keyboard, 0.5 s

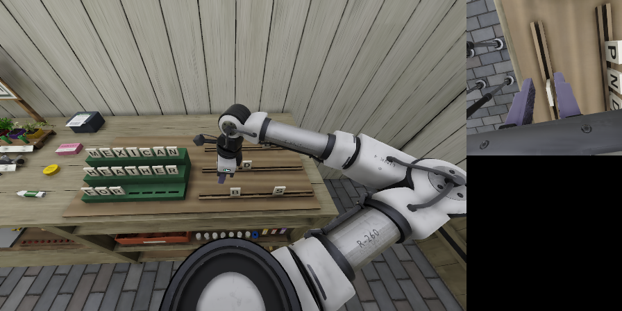R -40 446 314, -20 98 -1, -4 1 100, 26. Base. Camera 596, 0 74 67, 100 0 0

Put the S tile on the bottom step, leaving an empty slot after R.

> d118 f6 w1
